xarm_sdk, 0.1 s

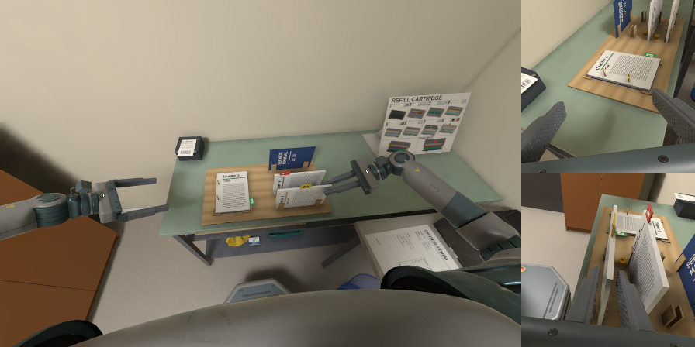R 468 -316 133, 3 87 -50, 100 -3 0, 26. L 514 310 165, 40 -75 -53, -88 -47 0, 128. Base. Head -8 53. Camera 127 -10 738, 60 -8 -80, -14 -99 0
right.set_servo_cartesian([468.0, -315.9, 133.5, 179.5, -60.2, 88.5])
right.set_gripper_position(170)
left.set_servo_cartesian([513.5, 309.5, 165.5, 180.0, -58.0, -62.0])
left.set_gripper_position(849)
base.move(0.0, 0.0, 0.0)
head.move(-8.0, 52.9)

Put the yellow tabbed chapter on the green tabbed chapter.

right.set_servo_cartesian([467.9, -313.4, 130.1, 179.3, -60.1, 88.5])
left.set_servo_cartesian([513.4, 309.5, 165.6, 180.0, -58.1, -62.0])
base.move(0.0, 0.2, 0.0)
